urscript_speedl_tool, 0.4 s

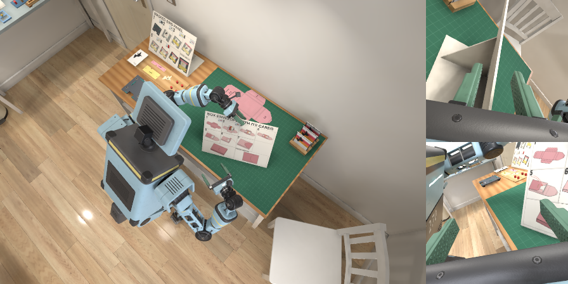R -85 1388 436, -53 7 85, 85 9 52, 110. L 89 1319 701, 67 54 -51, -25 -48 -84, 40. Base. Camera 2399, -6 91 40, 100 6 0

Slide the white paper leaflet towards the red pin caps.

speedl(in_tool([0.000, 0.000, 0.000, 0.00, 0.00, 0.00]), a=5) # right
rq_move(0) # right
speedl(in_tool([-0.020, -0.004, 0.016, -0.01, 0.00, 0.00]), a=5) # left
rq_move(255) # left
set_base([0.000, 0.000, 0.000])
